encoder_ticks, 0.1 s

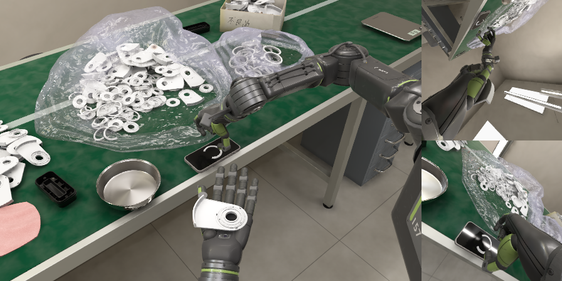R joints 54 71 -58 115 42 -89 83, 463 -401 46, -1 -1 -100, 72 -69 0, 33, tips 15 14 109, 15 80 110, 6 43 74, -10 40 66, -22 39 60. L joints 28 14 -37 103 130 -42 112, 424 -82 258, 11 -47 88, 15 88 45, 28, tips 55 -104 75, 26 -141 100, 5 -153 102, -17 -144 97, -40 -123 85. Torso joints 284. Camera 381 359 725, 8 -75 -66, -99 -11 0
2667,2855,1389,3359,2530,1030,2997,33,15,14,109,15,80,110,6,43,74,-10,40,66,-22,39,60,2363,2204,1632,3224,3523,1574,3324,28,55,-104,75,26,-141,100,5,-153,102,-17,-144,97,-40,-123,85,284

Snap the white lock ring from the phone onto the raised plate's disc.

2663,2855,1388,3359,2525,1033,2999,33,15,14,109,16,80,111,6,43,74,-10,40,66,-21,39,60,2363,2204,1631,3224,3523,1574,3325,28,55,-104,75,27,-143,97,5,-153,102,-17,-144,97,-39,-123,85,284
